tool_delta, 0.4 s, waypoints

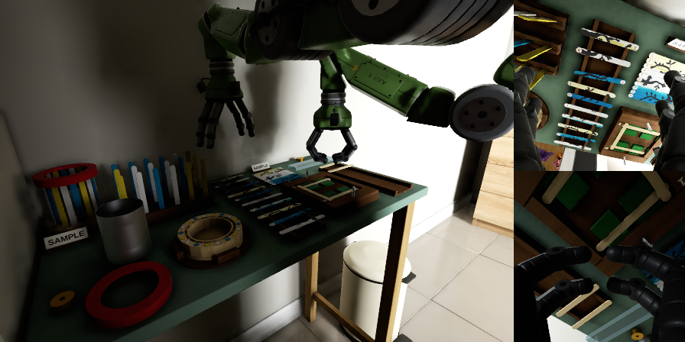R 185 212 665, 0 100 -1, -98 0 18, 13, tips 18 -14 130, 18 14 131, -18 15 131, -18 -14 131. L -81 133 666, 0 100 0, 63 0 78, 126, tips 18 74 147, 18 -74 147, -18 -74 147, -18 74 147. Base. Camera 280, -1 33 95, 100 4 0

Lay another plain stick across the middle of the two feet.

R429470503500499562499t500500500i500499500m500500500r500500500 L500500500500500500500 B500500500
